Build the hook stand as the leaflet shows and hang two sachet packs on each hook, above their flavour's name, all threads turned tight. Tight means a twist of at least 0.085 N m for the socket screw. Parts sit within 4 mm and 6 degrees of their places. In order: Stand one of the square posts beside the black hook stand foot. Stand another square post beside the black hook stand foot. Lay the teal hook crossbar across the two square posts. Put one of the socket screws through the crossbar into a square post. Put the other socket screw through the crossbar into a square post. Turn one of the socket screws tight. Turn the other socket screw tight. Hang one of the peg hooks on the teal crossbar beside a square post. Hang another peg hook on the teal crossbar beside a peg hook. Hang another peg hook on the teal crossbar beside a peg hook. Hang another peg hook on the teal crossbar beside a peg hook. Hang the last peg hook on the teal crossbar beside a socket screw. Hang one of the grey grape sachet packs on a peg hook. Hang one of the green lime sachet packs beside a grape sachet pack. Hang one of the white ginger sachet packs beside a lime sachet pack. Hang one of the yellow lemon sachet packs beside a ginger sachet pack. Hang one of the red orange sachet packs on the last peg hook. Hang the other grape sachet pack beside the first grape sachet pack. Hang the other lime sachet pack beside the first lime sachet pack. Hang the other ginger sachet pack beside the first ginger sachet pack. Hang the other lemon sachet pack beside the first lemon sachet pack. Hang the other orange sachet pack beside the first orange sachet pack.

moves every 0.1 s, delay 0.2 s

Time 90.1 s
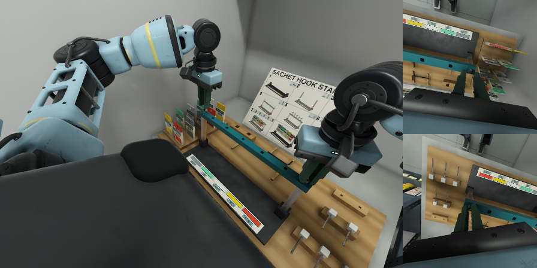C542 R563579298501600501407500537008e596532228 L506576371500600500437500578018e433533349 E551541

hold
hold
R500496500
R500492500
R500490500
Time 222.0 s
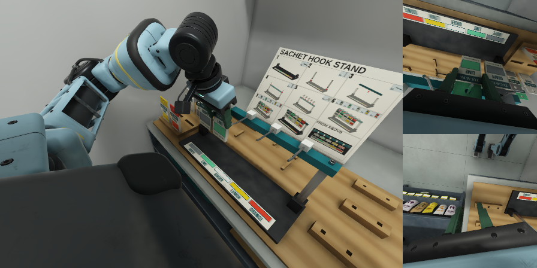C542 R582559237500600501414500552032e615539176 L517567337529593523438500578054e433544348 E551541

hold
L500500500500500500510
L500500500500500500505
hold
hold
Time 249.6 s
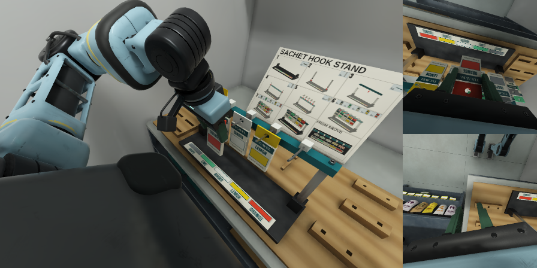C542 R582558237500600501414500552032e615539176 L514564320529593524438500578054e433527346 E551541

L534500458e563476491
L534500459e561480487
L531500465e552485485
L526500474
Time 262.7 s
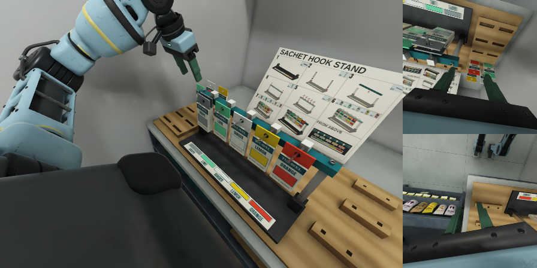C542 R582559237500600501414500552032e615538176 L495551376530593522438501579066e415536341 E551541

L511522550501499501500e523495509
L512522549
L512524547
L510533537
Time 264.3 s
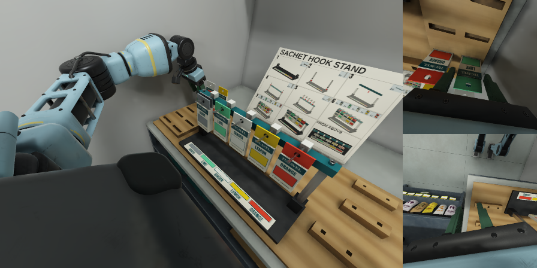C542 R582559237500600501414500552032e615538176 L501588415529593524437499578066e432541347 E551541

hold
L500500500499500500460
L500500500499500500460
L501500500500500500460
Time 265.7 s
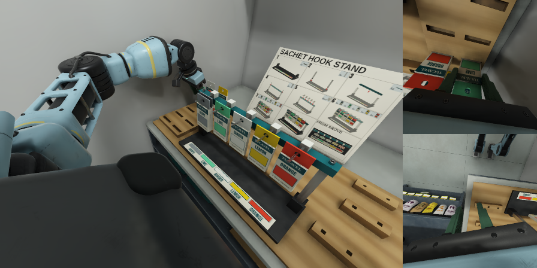C542 R582558237500600501414500552032e615538176 L501589415529593524437500578054e432540347 E551541

L500470500
L500458500
L500450500
L499449499
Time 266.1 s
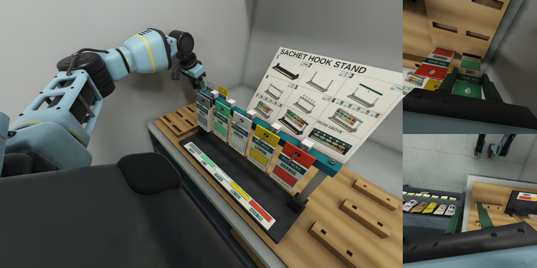C542 R582558237500600501414500552032e615538176 L501580415529593524437500578054e432539347 E551541

L494454491
L488464482e487488495
L479480470
L473493460
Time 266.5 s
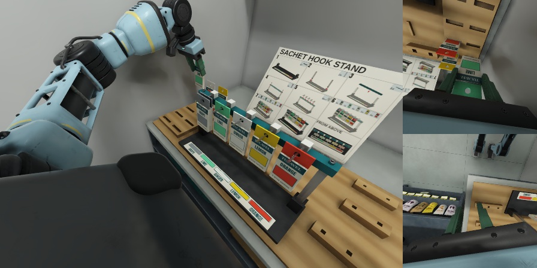C542 R582558237500600501414500552032e615538176 L500560413529593524437500578054e434533347 E551541

L470500456
L470501455
L470501455
L471501455
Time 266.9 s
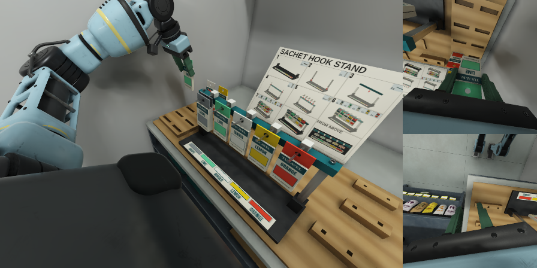C542 R582558237500600501414500552032e615538176 L488556396529593524437499578054e418536342 E551541

L473501453
L479501452
L498501453
L517501454499500500500
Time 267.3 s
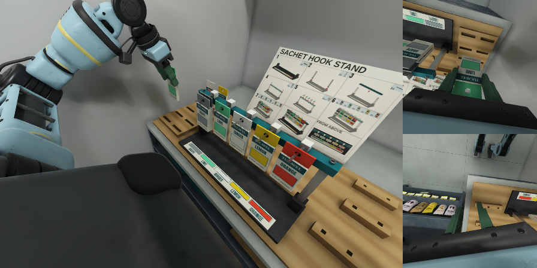C542 R582558237500600501414500552032e615538176 L476556376529593524437499578054e403542333 E551541

L529504455
L533508458
L534512459
L534514459
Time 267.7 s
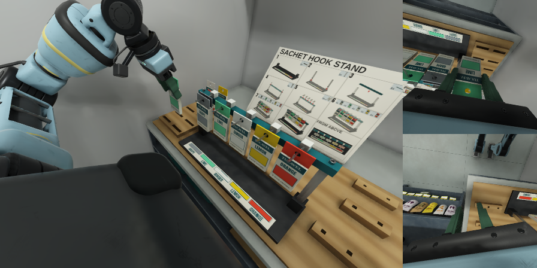C542 R582558237500600501414500552032e615538176 L484557356529593524437500578054e400543331 E551541

L534515459
L533514461e529485516
L531509467499501500500e530481515
L526504475e529484513
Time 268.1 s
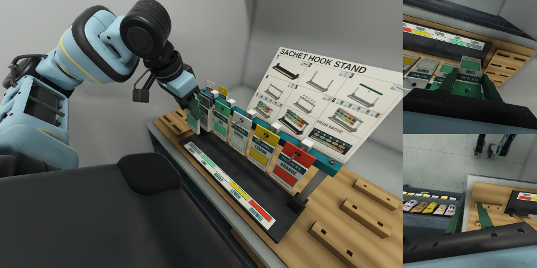C542 R582558237500600501414500552032e615538176 L498563339529593524437500578054e410539338 E551541

L515502485500501500500
L505500495500501499500
hold
hold
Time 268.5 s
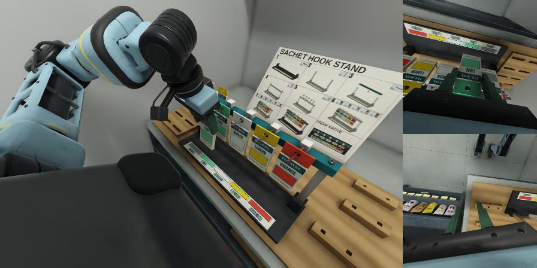C542 R582558237500600501414500552032e615538176 L507565330529593523438500578054e421533343 E551541

L500497500501500499500
L501495500503499497500
L501496500
hold
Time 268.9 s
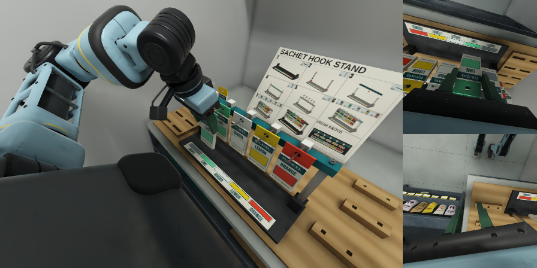C542 R582558237500600501414500552032e615538176 L507564330531592524438500578054e421533343 E551541

hold
L500500500
hold
L501500501
L502500502
L504500504
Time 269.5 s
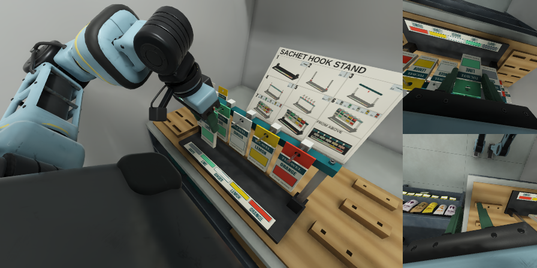C542 R582558237500600501414500552032e615538176 L508564330532591525437500578054e421533343 E551541

L507501505
L509502507
L509502507
L509502508
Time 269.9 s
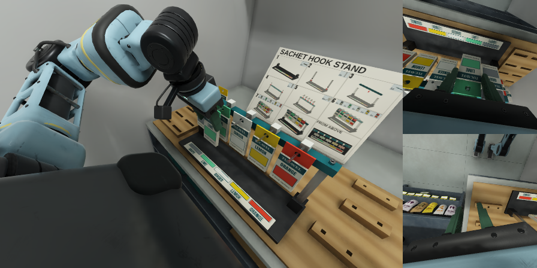C542 R582558237500600501414500552032e615538176 L510564332532591525437500578054e422533343 E551541

L509503507
L507503504
L504502502
hold
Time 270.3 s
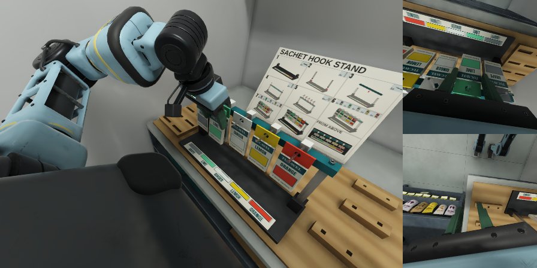C542 R582558237500600501414500552032e615538176 L514565335532591525437500578054e425533344 E551541

hold
L500500500500500500510
L500500500500500500505
L500498500
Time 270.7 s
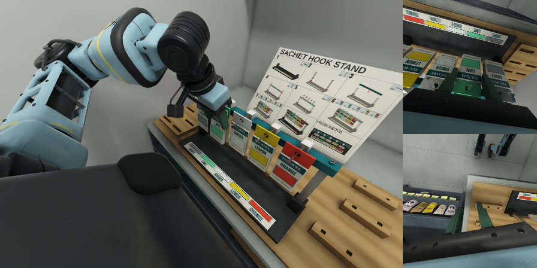C542 R582558237500600501414500552032e615538176 L514565335532591526437500578055e426533345 E551541

L500488500
L500476500
L500465500
L499459502
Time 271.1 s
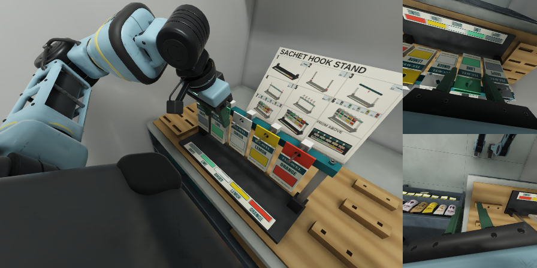C542 R582558237500600501414500552032e615538176 L514562335532591526437500578059e426532345 E551541

L494463511
L489472522e493494496
L483488535
L480501543
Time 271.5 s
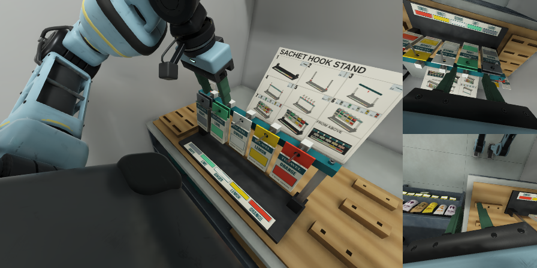C542 R582559237500600501414500552032e615538176 L513546338532591525438500578059e428528345 E551541

L478508546
L478508546
L478509546501499500500
L479509546501499500507
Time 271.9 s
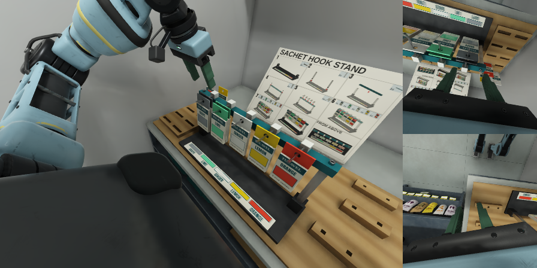C542 R582559237500600501414500552032e615539176 L504547357532591525438501578059e420532342 E551541

L485510547
L493512549
L504514548500500501500
L512515547e521494509
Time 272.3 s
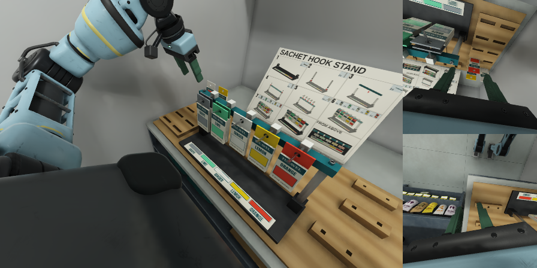C542 R582559237500600501414500552032e615539176 L496551377532591526437500578066e415537340 E551541

L518516545500500501500e527491511
L520515545500500501500e531491511
L521516544
L521516544500500500500
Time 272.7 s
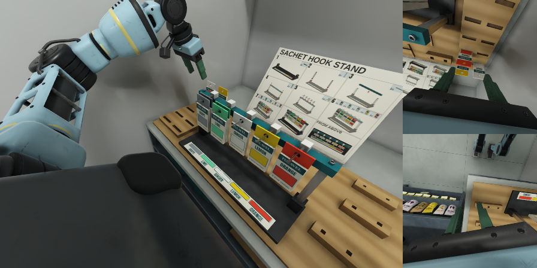C542 R582559237500600501414500552032e615538176 L501558397530592524437500578066e422535344 E551541

L521516543500499501500
L521517541500499501500
L518525533e542499505
L513533524500500500500
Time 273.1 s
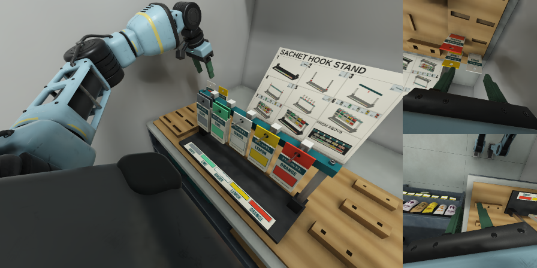C542 R582559237500600501414500552032e615538176 L509565416529593524437500578066e439532348 E551541

L507523513
L504509504
L502500500
hold
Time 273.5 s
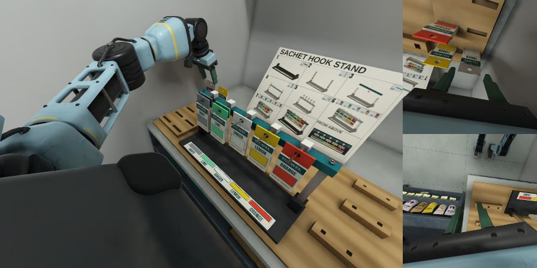C542 R582559237500600501414500552032e615538176 L513575425529593523437500578066e453534350 E551541

hold
hold
L500515500
L500529500
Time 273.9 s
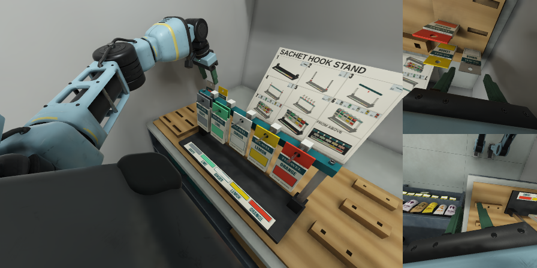C542 R582559237500600501414500552032e615538176 L513575425529593524437500578066e453534350 E551541

L500534500
L500528500
L500517500
L500507500
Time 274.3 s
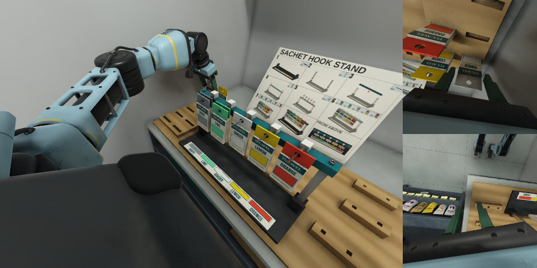C542 R582559237500600501414500552032e615538176 L513587425529593524437500578066e452538350 E551541

hold
hold
L501500500500500500460
L501501500500500500460
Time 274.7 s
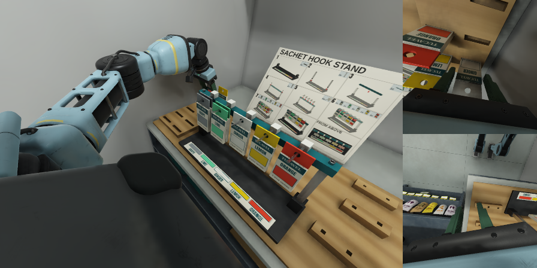C542 R582559237500600501414500552032e615538176 L513590425529593524437500578066e452540350 E551541

L500501500500500500460
L500501499500500500490
L500501499500500500490
L500501500500500500490
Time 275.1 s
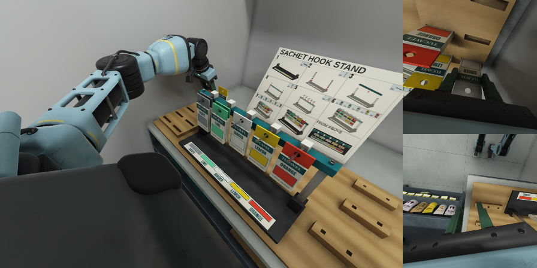C542 R582559237500600501414500552032e615538176 L513590425529593524437500578054e452540350 E551541

hold
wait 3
L500494500
L500486500
L500471500
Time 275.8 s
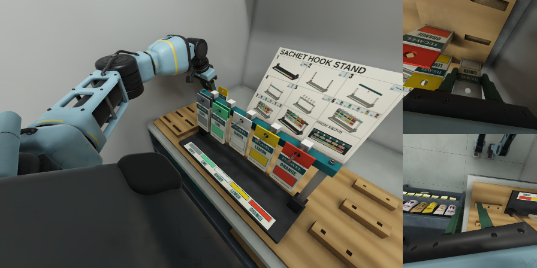C542 R582559237500600501414500552032e615538176 L513590425529593524437499578054e451540350 E551541

L500459500
Re500501500 L500451499e510477498
L499450498e510475498
L495453493e501477498
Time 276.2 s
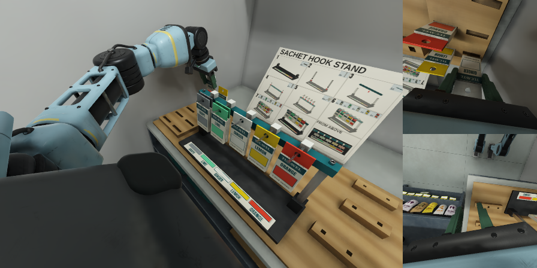C542 R582558237500600501414500552032e615538176 L513578425529593524437500578054e452536350 E551541

L489462486e485485498
L481478478
L477492470
L472501465
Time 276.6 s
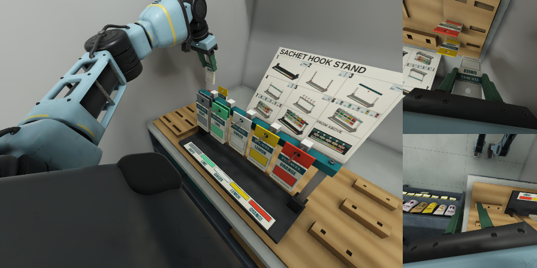C542 R582559237500600501414500552032e615539176 L511559422529593524437499578054e451527349 E551541

L470501461
L468500459
L468501458
L468501458
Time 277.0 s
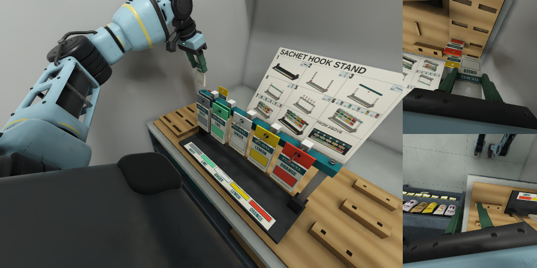C542 R582559237500600501414500552032e615539176 L500557408529592525437499577054e430532346 E551541

L468501458
L468501458
L467501457
L476500456
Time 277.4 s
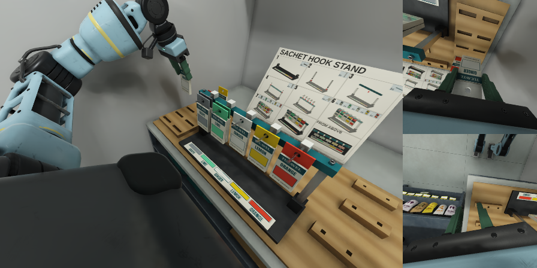C542 R582559237500600501414500552032e615539176 L486557390529592525437499578054e411538339 E551541

L491500453
L508501453
L523503456
L532505458
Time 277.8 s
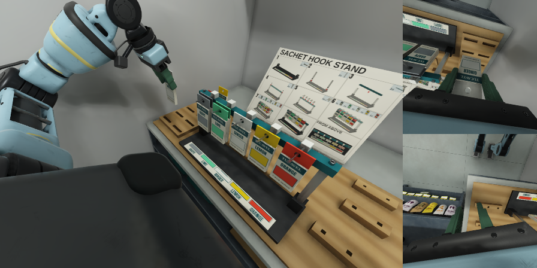C542 R582559237500600501414500552032e616539176 L477556370530592524437500578054e400544330 E551541

L534507459
L533508459
L533509459
L533509459
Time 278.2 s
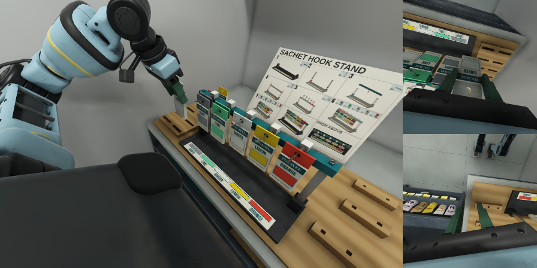C542 R582559237500600501414500552032e615539176 L488558352529593524437499577054e404541334 E551541

L533510459e535483517
L533510460e539479516
L533509461
L532507464
